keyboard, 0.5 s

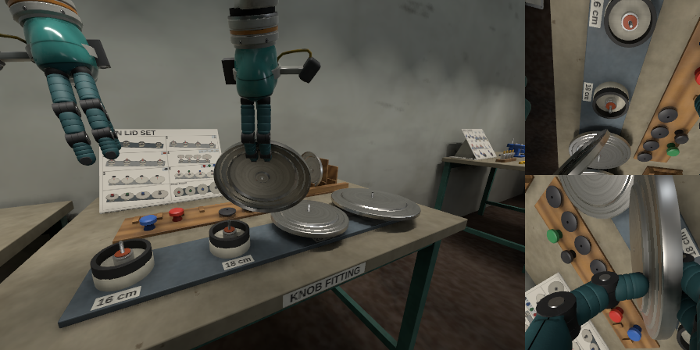R 0 24 343, 7 87 49, -13 49 -86, 0, tips 0 16 130, 12 31 148, -12 32 148. L -229 24 280, 18 98 9, -52 1 85, 126, tips 0 75 145, 12 -74 147, -12 -74 147. Base. Head -24 14. Camera 260, 0 24 97, 100 0 0

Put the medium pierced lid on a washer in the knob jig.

R> a12 f15 s7 i12 q16
